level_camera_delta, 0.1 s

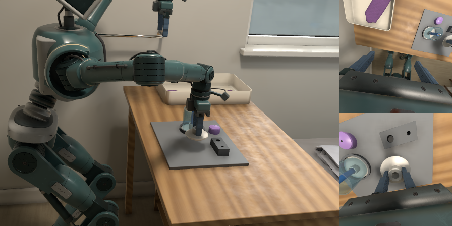R 143 609 1322, 1 100 1, 18 0 -98, 35. L -3 339 1675, 0 100 0, 19 0 -98, 110. Base. Camera 691, 3 39 92, 100 -7 0

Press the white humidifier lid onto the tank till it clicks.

R498463536500500500465 L500500500 B500500500
